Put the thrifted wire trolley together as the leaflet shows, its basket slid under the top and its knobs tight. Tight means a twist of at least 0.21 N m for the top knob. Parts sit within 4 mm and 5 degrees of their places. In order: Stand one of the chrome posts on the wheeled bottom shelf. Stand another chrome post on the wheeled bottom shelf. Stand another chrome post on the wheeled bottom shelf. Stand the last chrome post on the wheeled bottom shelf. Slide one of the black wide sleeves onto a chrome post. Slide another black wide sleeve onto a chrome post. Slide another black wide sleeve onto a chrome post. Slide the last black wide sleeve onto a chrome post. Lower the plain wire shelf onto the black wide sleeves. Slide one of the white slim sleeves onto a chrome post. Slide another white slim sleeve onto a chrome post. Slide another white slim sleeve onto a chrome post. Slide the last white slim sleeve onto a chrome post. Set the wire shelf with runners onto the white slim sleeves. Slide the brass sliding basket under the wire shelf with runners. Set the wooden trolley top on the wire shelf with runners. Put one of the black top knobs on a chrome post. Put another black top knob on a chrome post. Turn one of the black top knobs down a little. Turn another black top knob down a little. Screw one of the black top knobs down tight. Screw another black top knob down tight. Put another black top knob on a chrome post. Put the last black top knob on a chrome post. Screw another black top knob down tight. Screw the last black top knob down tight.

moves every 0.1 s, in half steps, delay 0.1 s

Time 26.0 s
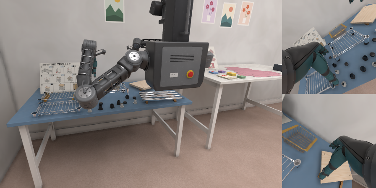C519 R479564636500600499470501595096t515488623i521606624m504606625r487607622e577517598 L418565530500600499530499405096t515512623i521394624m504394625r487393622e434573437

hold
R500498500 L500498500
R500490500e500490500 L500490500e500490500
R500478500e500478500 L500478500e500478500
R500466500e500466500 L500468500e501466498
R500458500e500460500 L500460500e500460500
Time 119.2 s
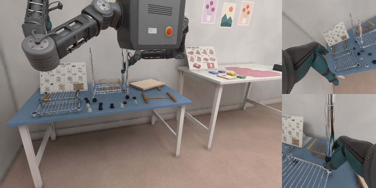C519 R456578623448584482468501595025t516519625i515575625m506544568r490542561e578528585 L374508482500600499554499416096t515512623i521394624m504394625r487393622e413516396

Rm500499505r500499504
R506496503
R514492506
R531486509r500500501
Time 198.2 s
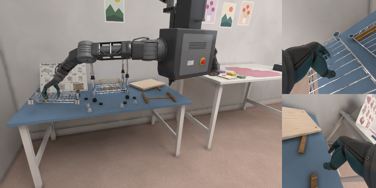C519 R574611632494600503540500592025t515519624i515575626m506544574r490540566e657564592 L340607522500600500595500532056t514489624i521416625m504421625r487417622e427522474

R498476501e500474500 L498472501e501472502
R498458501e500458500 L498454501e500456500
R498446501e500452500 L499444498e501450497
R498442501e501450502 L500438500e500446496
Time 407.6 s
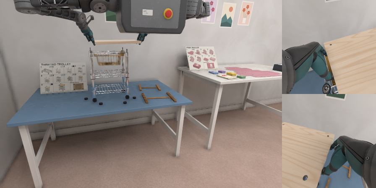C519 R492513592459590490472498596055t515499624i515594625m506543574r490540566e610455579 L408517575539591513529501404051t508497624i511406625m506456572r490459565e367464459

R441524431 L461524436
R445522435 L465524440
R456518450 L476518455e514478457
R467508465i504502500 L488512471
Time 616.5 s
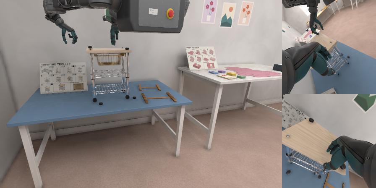C519 R448514569500600500474500597042t515518625i524575625m506575625r490540566e525433594 L364514570500600500400500500041t515481625i523425626m506425625r490460566e382460498

R578460559e608474524
R593450570500502500500e631472520
R597452570e639482513
R593474563e630500507
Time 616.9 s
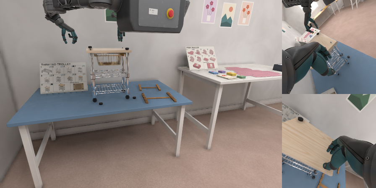C519 R462506579499600500475500597044t515518625i524576625m506576625r490540566e544428599 L364514570500600500400500500041t515481625i523425626m506425625r490460566e382460498

R583506553e608516503
R568554537499502498500e571534505
R556592523e540546509
R548618514502502499500e520558516
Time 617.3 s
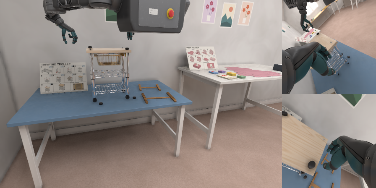C519 R479506590499600500475500597044t515518625i524576625m506576625r490540566e567431600 L364514570500600500400500500041t515481625i523425626m506425625r490460566e382460498

R545624510e512560514
R545628510e522582514
R545628510e537610509
R547628509500502500500e546620501 Le500496500
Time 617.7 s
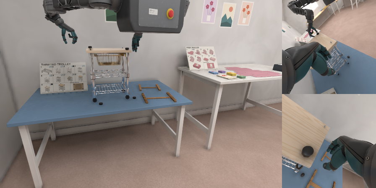C519 R488530593500600500476500597044t515518625i524576625m506576625r490540566e570444603 L364514570500600500400500500041t515481625i523425626m506425625r490460566e382460498

R547628509e540604492
R547626512e538594484
R545626513e537586480
R545628510500502500500e527580479
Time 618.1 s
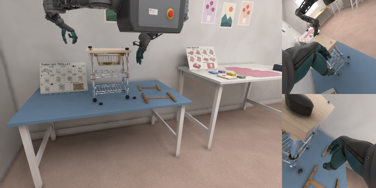C519 R497556595500600500477500597044t515518625i524576625m506576625r490540566e578465602 L364514570500600500400500500041t515481625i523425626m506425625r490460566e382459498

R543628507e508566483
R526622499e481562489
R504618488e457564493
R472610468501502502500e430574492
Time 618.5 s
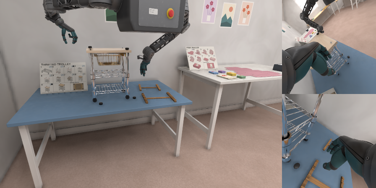C519 R505581596500600499477501597044t515518625i524576625m506576625r490540566e580479599 L364514570500600500400500500041t515481625i523425626m506425625r490460566e382459498

R448604455e411582485
R434596448500502500500e404584475
R438590450502502499500e413578467
R452568460e433560468
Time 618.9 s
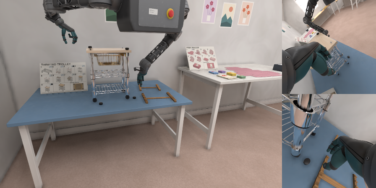C519 R497603589500600500478500598044t515518625i524576625m506576625r490540566e564495596 L364514570500600500400500500041t515481625i523425626m506425625r490460566e382459498

R468546473500502500500e457540476
R485522488e479518487
hold
hold
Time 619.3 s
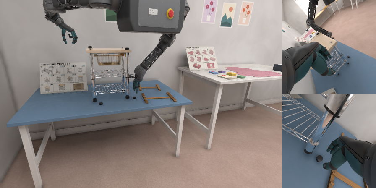C519 R489613582500600500480500598044t515518625i524576625m506576625r490540566e554504591 L364514570500600500400500500041t515481625i523425626m506425625r490460566e382459498

hold
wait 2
R497508502
R493518504
R487532506 L500500500
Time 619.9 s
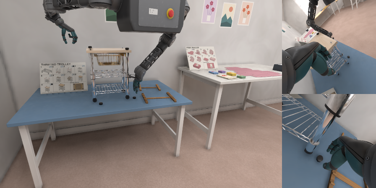C519 R489614582500600500480500598044t515518625i524576625m506576625r490540566e554504590 L364514570500600500400500500041t515481625i523425626m506425625r490460566e382459498

R483542507
R484546506
R488544503e477522480
R495536503e480516484
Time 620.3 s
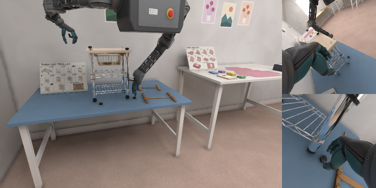C519 R486621584500600500480501598044t515518625i524576625m506576625r490540566e550509587 L364514570500600500400500500041t515481625i523425626m506425625r490460566e382459498

R498528501
R500520500
R500514500
hold
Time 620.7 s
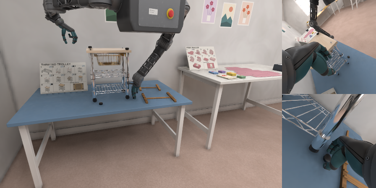C519 R486628584500600500480500598044t515518625i524576625m506576625r490540566e547512584 L364514570500600500400500500041t515481625i523425626m506425625r490460566e382459498

hold
hold
Rt500506500i500495500m500495500 L506506494500490500500t500501500i500499500m500499500
L511512488500478500500
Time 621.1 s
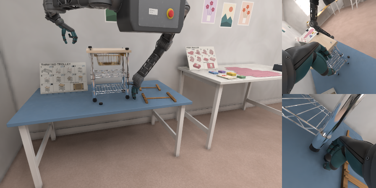C519 R486628584500600500480500598044t515518625i524576625m506576625r490540566e547512583 L364514570500600500400500500041t515481625i523425626m506425625r490460566e382459498

Rt500506500m500495500 L519520475500458500500
Rt500505500i500496500m500495500 L527528468500444500500
Rt500505500i500496500m500495500 L534534461499432498500
Rt500505500i500496500m500495500 L537536458501428497500
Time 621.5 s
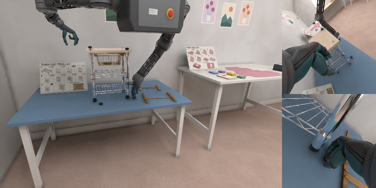C519 R486628584500600500480500598031t515524625i524571625m506570625r490540566e547512583 L367518566500600500403500475042t515482624i523425626m506424625r490460566e375461482

R501498502t500505500i500496500m500495500 L537536458501424497500
Rt499500499i500496500m500500499 L536538457502424499500
R500494500i500496500m500500499 L536540457500424500500
R500486500t500506499i500499500m500497499 L538540456500426500500
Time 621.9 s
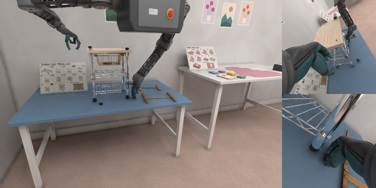C519 R486628584500600500480500598025t515526625i524566625m506567626r490540566e547512584 L375526558500600500427500431042t515482624i523425626m506424625r490460566e371462458

R503470501t501514497i499498499m500493499r500500498 L535538459501428497500
R504454502503498501500t502519495i499495498m499491497r500500497 L535536462501432497500
R512436499501490502500i499493498e528460534 L537546461499436498500
R521422496500480500500i499492498m499490496r500500497e542444544 L539558462500440500500
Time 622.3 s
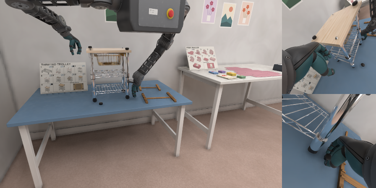C519 R486623584500600500480500598023t515529624i524566625m506567626r490541565e550509586 L382533549500600500469500405042t515482624i523425626m506424625r490460566e373462441

R542408491499466498500t501517495m500489496r500500497e579438543 L543578459502444499500
R561398483499450498500e623434533 L545596460502450499500
R575392479500438500500r500500497e647422522 L546610457500456500500
R578390479500432500500e658414503 L548616461500460500500
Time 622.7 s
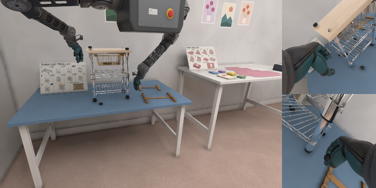C519 R493605582500600500459500591022t516529624i524566625m506567625r490541561e565498594 L390548541500600500507500400043t515482624i523425626m506424625r490460566e374464435

R569388485499438498500e656414482 L544616461500460500500
R559386494499446498500r500501497e645410468 L545618460500458500500
R535386513500464500500e609416468 L545618460500458500500
R511384534e574424474 L547616462501460502500
